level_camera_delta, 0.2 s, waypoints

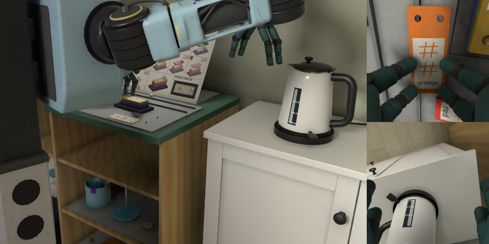R 197 202 1074, 0 100 0, -65 0 76, 112, tips 19 -66 131, 19 66 131, -19 66 131, -19 -66 131. L -209 433 1458, 10 98 17, -54 20 -82, 24, tips 19 20 130, 19 -20 129, -19 -20 130, -19 20 130. Base. Camera 463, 1 35 94, 100 -2 0

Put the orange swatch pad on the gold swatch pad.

R500500500500500500500 L500502501500500500485t500494498i500508497m500509497r500490496 B500500500
